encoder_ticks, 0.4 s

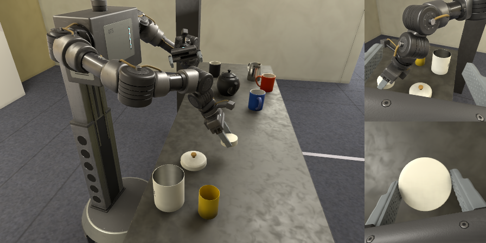R joints 82 24 -95 89 -60 -34 -43, 667 -142 92, 55 8 -83, 16 -99 1, 66. L joints 43 30 -39 140 -42 -32 -109, 442 -4 334, 44 -90 -7, -89 -42 -17, 110. Torso joints 869. Camera 777 -965 651, -30 81 -51, 94 35 0
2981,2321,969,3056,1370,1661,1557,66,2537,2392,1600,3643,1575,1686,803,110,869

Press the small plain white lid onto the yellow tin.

2993,2453,963,3148,1358,1628,1618,50,2539,2391,1600,3644,1574,1684,806,110,868
